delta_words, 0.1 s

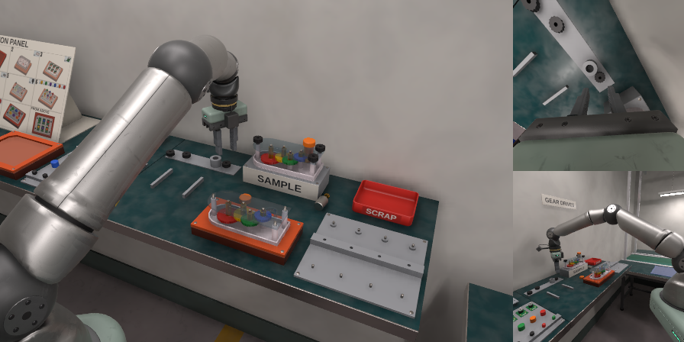R -81 534 959, 0 100 -1, 84 0 55, 34. Base. Camera 601, 0 54 84, 100 0 0

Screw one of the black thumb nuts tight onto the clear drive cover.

R left 2 down 26 away 12 ccw 14 B500500500
